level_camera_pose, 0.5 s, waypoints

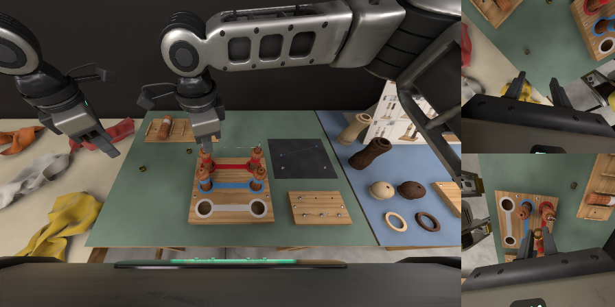R -58 293 234, 0 100 0, -33 0 94, 19. L -290 288 228, 0 100 0, 64 0 -77, 50. Base. Head 0 55. Camera 485, 0 82 57, 100 0 0
R485573308500600500467500594019 L427572307500600500564500423050 B500500500 E500500

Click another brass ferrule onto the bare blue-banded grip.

R481578298500600500456500590000 L428572307
